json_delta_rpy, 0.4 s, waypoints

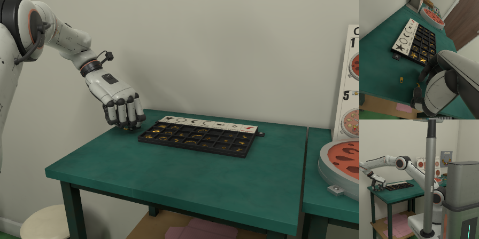R 649 289 850, 6 -1 -100, 0 -100 1, 8, tips 25 46 155, 25 88 157, 8 62 105, -14 57 94, -30 56 85. Base. Camera 16 -345 1198, 78 53 -34, 56 -83 -2

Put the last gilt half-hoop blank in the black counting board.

{"arm": {"position": {"x": 0.5, "y": 0.7, "z": -3.3}, "rotation": {"roll": 0.1, "pitch": -0.2, "yaw": 0.1}, "grip": 0.03, "thumb": {"thumb_x": -0.1, "thumb_y": 5.1, "thumb_z": -0.1}, "index": {"index_x": 0.1, "index_y": -4.2, "index_z": -0.3}, "middle": {"middle_x": -0.2, "middle_y": 0.3, "middle_z": 0.2}, "little": {"little_x": 0.3, "little_y": 0.0, "little_z": 0.1}}, "base": {"forward": 0.0, "left": -0.1, "turn_left": 0.0}}
